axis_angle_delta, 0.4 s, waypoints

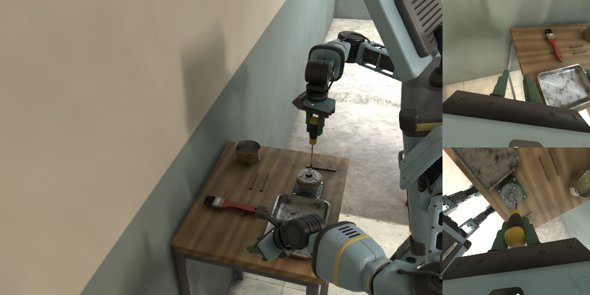R 373 -121 236, 0 0 -100, 93 -37 0, 29. L 438 367 179, 64 -30 -71, -42 -91 1, 31. Base. Camera 209 1133 1053, 30 -76 -57, -94 -33 -7

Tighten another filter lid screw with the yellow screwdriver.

right position: 0.5 0.0 0.0; rotation: -0.01 0.00 1.00 54.0; gripper: 0.1
left position: 0.0 0.0 0.0
base: 0.0 0.0 0.0
